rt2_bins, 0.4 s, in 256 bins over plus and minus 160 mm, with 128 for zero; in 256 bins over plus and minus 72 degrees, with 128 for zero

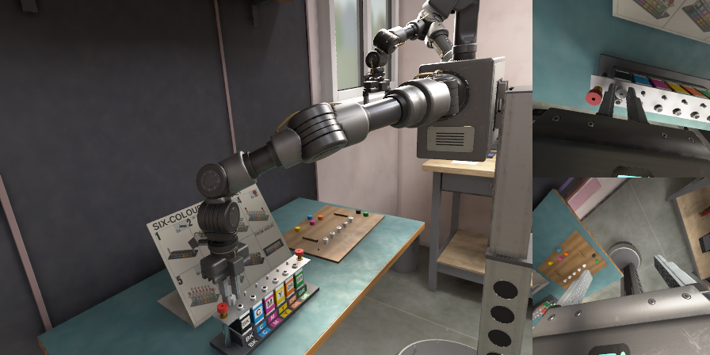R 420 -279 431, 0 -1 -100, -42 -91 0, 110. L 389 755 120, 0 0 -100, -7 -100 0, 20. Base. Camera -133 1209 606, 61 -74 -28, -78 -61 -10

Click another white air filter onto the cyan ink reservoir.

0 128 128 128 128 128 128 0 127 127 139 128 128 128 188 128 128 128
